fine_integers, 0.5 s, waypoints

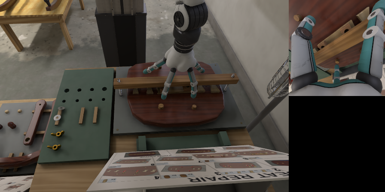R 506 218 941, -1 -1 -100, 100 -1 -1, 158, tips 0 -88 147, 108 -35 134, 52 71 147, -53 72 147, -111 -36 131. Base. Camera 958 70 1435, -61 4 -79, 6 100 1
50640,21775,94090,-22250,-22123,254,15810,0,-8829,14672,10779,-3519,13369,5186,7136,14655,-5266,7229,14683,-11067,-3630,13116,0,0,0

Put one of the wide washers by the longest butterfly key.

51390,17721,98090,-22281,-22108,298,12648,0,-7162,14699,11261,-3640,12878,4107,5612,14683,-4120,5671,14721,-11185,-3680,12988,-20,-47,2
